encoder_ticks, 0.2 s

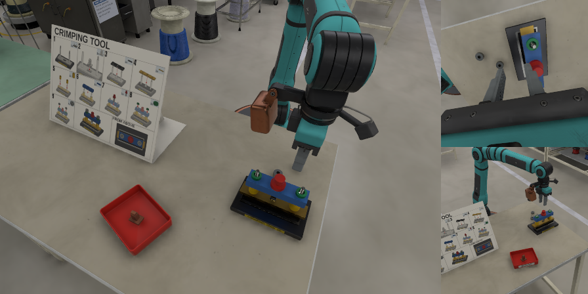R joints -19 7 86 0 87 106, 693 214 160, 0 1 -100, 100 5 0, 35. Base. Camera 1091 219 564, -61 -31 -73, -48 88 3
1837,2123,3025,2052,3038,3251,35,0,0,2048

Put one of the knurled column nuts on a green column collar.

1852,2074,3130,2052,2984,3236,35,0,0,2048
